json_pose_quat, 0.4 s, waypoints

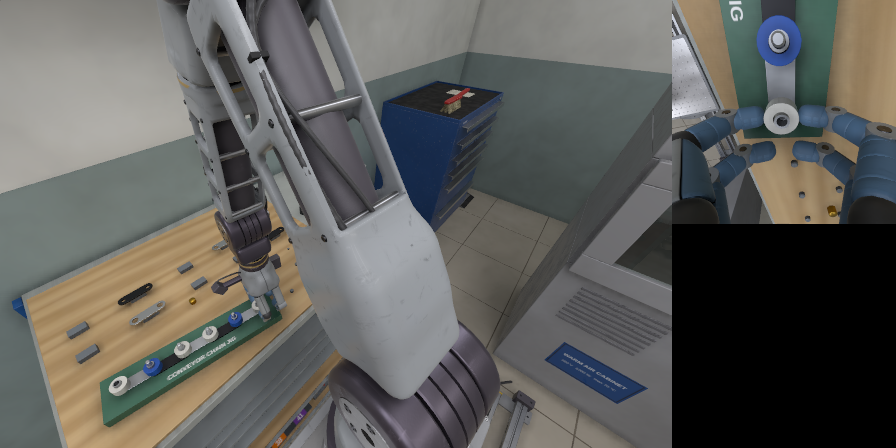R 616 -39 40, 1 0 -100, 98 -18 1, 27, tips 18 -23 131, 18 20 131, -18 15 130, -18 -16 130. Base. Camera 242 127 604, 51 -57 -65, -74 -67 0
{"arm": {"position": [0.616, -0.039, 0.040], "rotation": [0.002, 0.770, 0.639, 0.005], "gripper": 0.027, "thumb": [0.018, -0.023, 0.131], "index": [0.018, 0.020, 0.131], "middle": [-0.018, 0.015, 0.130], "ring": [-0.018, -0.016, 0.130]}, "base": [0.000, 0.000, 0.000]}

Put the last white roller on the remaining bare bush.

{"arm": {"position": [0.616, -0.039, 0.050], "gripper": 0.038, "thumb": [0.018, -0.029, 0.131], "index": [0.018, 0.027, 0.131], "middle": [-0.018, 0.024, 0.130], "ring": [-0.018, -0.024, 0.130]}}
